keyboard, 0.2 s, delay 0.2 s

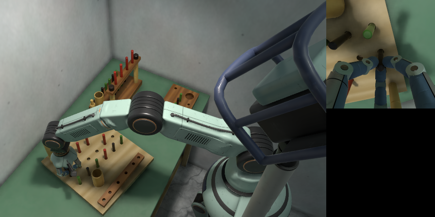R -298 1130 557, 0 100 0, -100 0 -9, 9, tips 0 -13 147, 11 6 148, -11 6 147. Camera 1207, 6 78 62, 100 -7 0

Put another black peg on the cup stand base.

> d1 r11 x9 thumb 0 4 -3 index -4 -2 -4 middle 4 -2 -4
